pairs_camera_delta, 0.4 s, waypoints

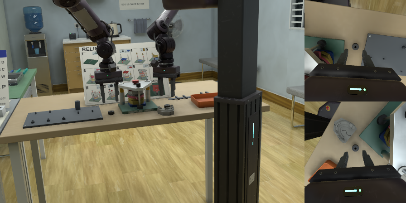R 65 -36 1471, 5 97 25, -87 -9 49, 44. L -177 -10 1416, 5 97 26, -96 11 -25, 44. Base. Camera 413, -5 -97 -26

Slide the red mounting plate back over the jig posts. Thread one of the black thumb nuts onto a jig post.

R: position x=+1 y=+49 z=+13 | L: position x=+2 y=+49 z=+14 rotation rx=+0.2 ry=+0.0 rz=+0.2 | base forward=+0 left=+0 turn_left=+0.0
